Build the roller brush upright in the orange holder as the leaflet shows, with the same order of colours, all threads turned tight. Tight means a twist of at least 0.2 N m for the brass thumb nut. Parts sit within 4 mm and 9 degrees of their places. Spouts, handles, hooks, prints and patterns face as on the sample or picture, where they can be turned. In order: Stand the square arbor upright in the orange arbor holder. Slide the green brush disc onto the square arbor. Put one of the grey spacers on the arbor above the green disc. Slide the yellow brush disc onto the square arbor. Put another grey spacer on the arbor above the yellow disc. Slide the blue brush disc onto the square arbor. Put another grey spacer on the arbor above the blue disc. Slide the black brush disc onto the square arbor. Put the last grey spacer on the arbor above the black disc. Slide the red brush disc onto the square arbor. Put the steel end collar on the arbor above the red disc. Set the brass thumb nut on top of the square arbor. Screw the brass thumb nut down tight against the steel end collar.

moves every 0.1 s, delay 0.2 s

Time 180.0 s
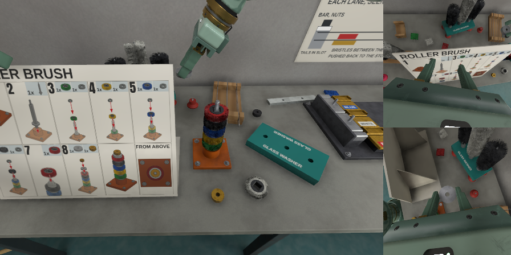C546 R496552350447585504507500600040e570505293 L421532316515585551596500470055e366520245 E500546

R539497464499504500500
R537505461499504500500
R536510460499503499500e547502472
R534510462499502499500e544509474
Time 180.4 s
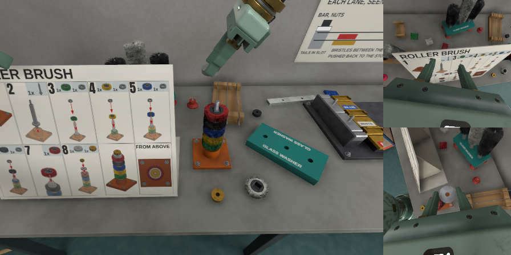C546 R512547337447584507513500599040e588496282 L421532316515585551596500470055e366520245 E500546

R526508470499502500500e534512480
R517505480e523511487
R509503490e512507494
R504501495e505504498
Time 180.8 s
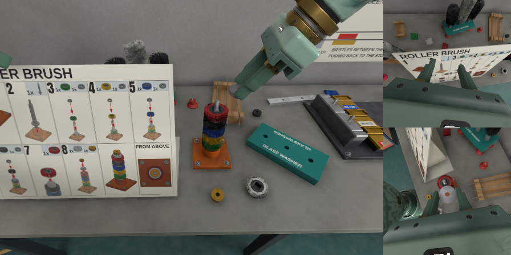C546 R525551321447584509517500599040e609500270 L421532316515585551596500470055e366520245 E500546

R502501498500501499500
hold
R500499500500500500500
hold
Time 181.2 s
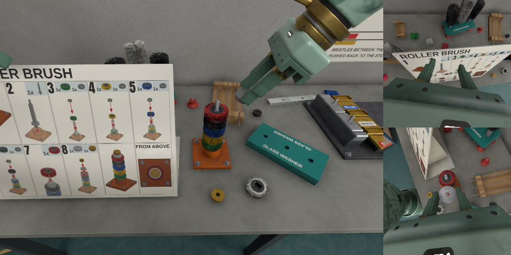C546 R526551320448585509518500598040e610500269 L421532316515585551596500470055e366520245 E500546

hold
R491500501
R481501503
R474501504
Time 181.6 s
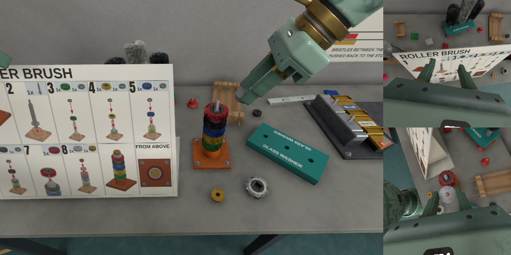C546 R525552321448585509517501598040e609500270 L421532316515585551596500470055e366520245 E500546

R472501505501500501500
R479504503
R489506502
R496504500
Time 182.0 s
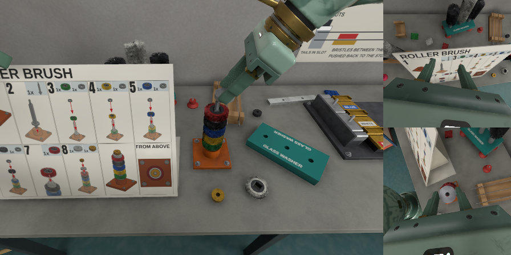C546 R514553323448585509517500599040e602499276 L421532316515585551596500471055e366520245 E500546

R499502500
hold
hold
hold
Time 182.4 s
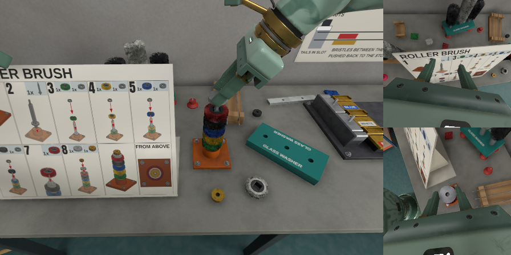C546 R513554323447585509517500598040e601499277 L421532316515585551596500470055e366520245 E500546

R501500499
R501502500
R500503500
R500504500
R500504499
R500504499
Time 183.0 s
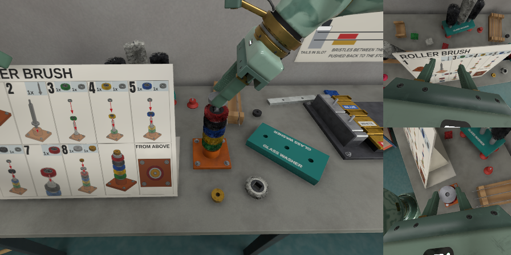C546 R513555323447585509517500598040e601500277 L421532316515585551596500470055e366520245 E500546

R500504500
R501505500
R501505499
R500504499
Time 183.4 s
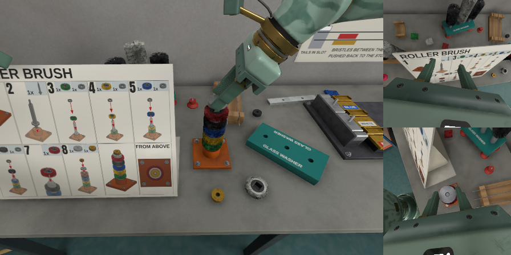C546 R513558323447585509517500598040e601501278 L421532316515585551596500470055e366520245 E500546

R500504499
R500504499
R500504500
R500504500
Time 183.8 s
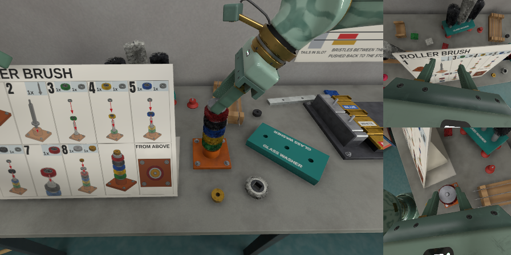C546 R513560323447585509517500598040e601502279 L421532316515585551596500470055e366520245 E500546

R500503499
hold
hold
R500500500500500500500
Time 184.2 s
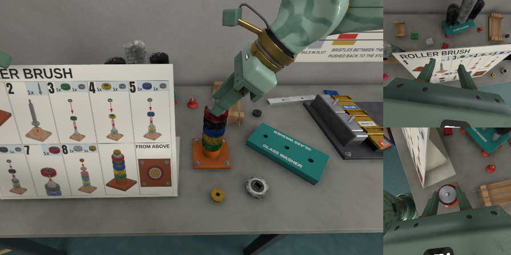C546 R513561323447584510517500598040e601502279 L421532316515585551596500470055e366520245 E500546

hold
hold
hold
R500499499
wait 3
R500499500500500500523
hold
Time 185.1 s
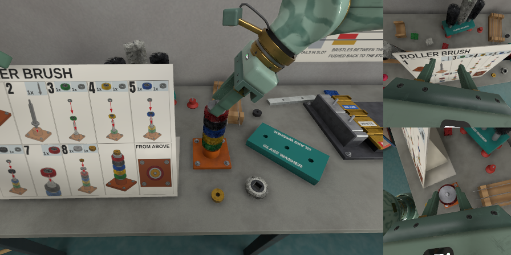C546 R513561323447584510517500598040e601502279 L421532316515585551596500470055e366520245 E500546

hold
R500500499
hold
R504495499
R509488498
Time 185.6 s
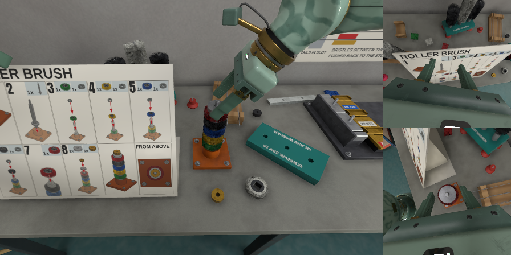C546 R513561323447584510517500598063e601502279 L421532316515585551596500470055e366520245 E500546

R514479495
R517472492500499499497
R514475480500497499497
R506486463499494500500
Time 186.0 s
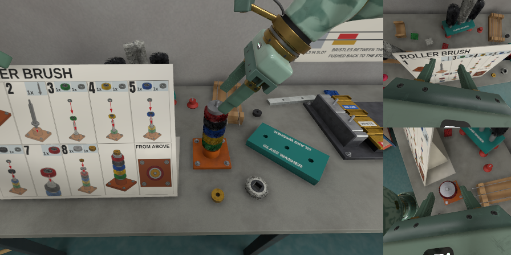C546 R518553322448585509517499599060e605500274 L421532316515585551596500470055e366520245 E500546

R500500453499491500500e513499485
R496511451500489500500e510501489
R494525459500487500500
R494539471499485499500
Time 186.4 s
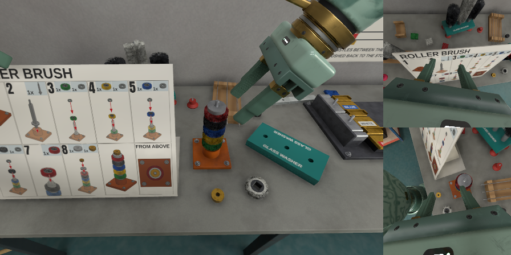C546 R520551306447585504507500600060e610500268 L421532316515585551596500470055e366520245 E500546

R494548481499485499500
R493550486499486500500
R494549488500486500500e490518521
R495548489500486500500e488518521
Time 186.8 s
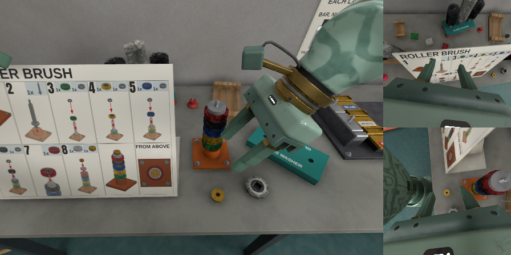C546 R517568295448585492486500599060e611505271 L421532316515585551596500470055e366520245 E500546

R496540491500489500500
R497528493500493500500
R498515496500496500500
R499506498
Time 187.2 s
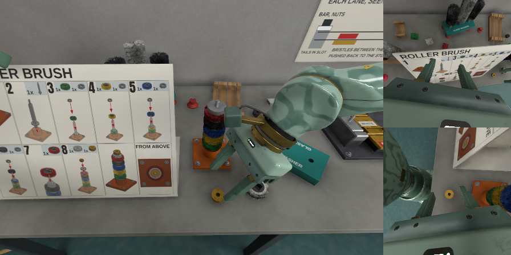C546 R515587290450585482468501595060e607513280 L421532316515585551596500470055e366520245 E500546

R500502499500499500500
hold
hold
R500500500500501500493
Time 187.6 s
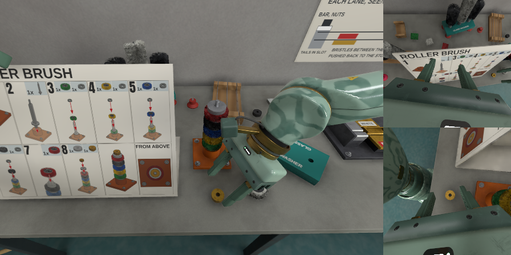C546 R514590290451585481465501594060e606515283 L421532316515585551596500470055e366520245 E500546

R501509500501501500500
R501518501501500500497
R501523501501500500500
R501523500
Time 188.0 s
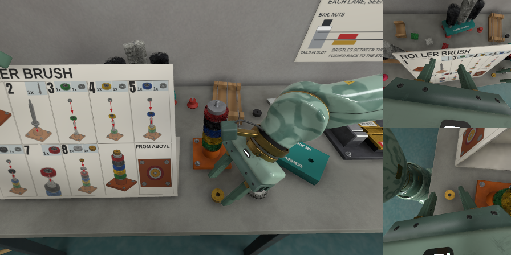C546 R514593290450585482466500594051e606516283 L421532316515585551596500470055e366520245 E500546

R500518500
R500513500
R500506500
hold
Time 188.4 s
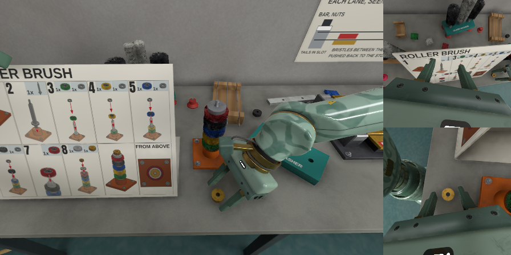C546 R514602290450585482466500594051e604521285 L421532316515585551596500470055e366520245 E500546

hold
R501499499500500500473
hold
R500500500
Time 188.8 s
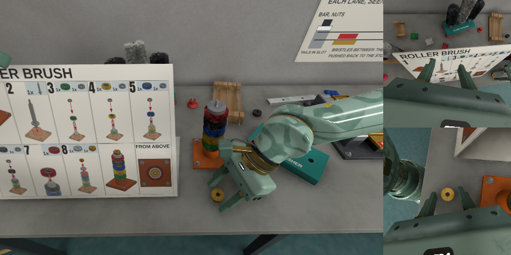C546 R515603290450585482466500594050e604522286 L421532316515585551596500470055e366520245 E500546

hold
hold
R500500500500500500495
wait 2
R500489499e501492497
R500476500e504485493
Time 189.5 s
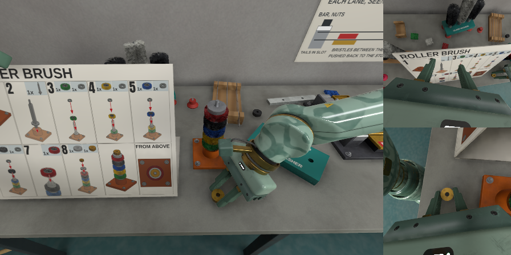C546 R515603290450585482466500594029e604522286 L421532316515585551596500470055e366520245 E500546

R501466502500501500500e505483490
R501460505500503500500
R503454510500506500500
R505450515499508500500
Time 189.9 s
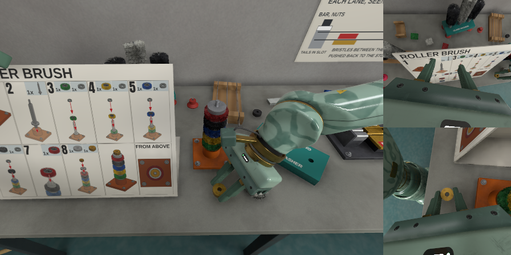C546 R515594291450585483467500594029e605517283 L421532316515585551596500470055e366520245 E500546

R506449517499509500500
R505450519500509501500e505480484
R506451521500510501500e502480485
R507453525500513500500e501484488
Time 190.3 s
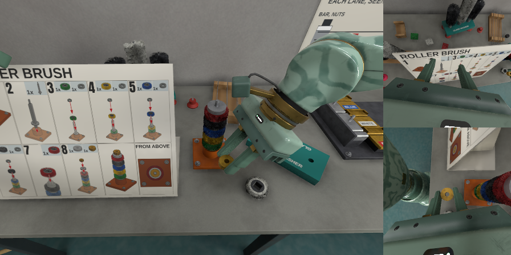C546 R517573297449585488477500597029e609509276 L421532316515585551596500470055e366520245 E500546

R511464534500517500500e500488491
R513475541501520500500
R511487535501517500500
R508496525500513500500
